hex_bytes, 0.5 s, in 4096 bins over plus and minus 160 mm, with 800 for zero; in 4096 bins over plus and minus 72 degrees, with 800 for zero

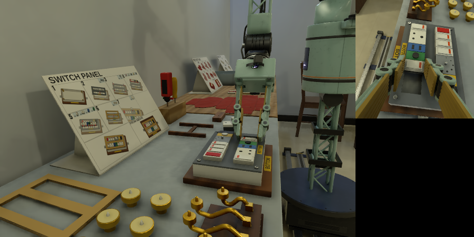R 194 221 634, -26 70 -66, -93 0 37, 43. Base. Camera 304, -1 26 96, 100 5 0

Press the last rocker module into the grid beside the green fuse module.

77F804870800800800CD6800800800
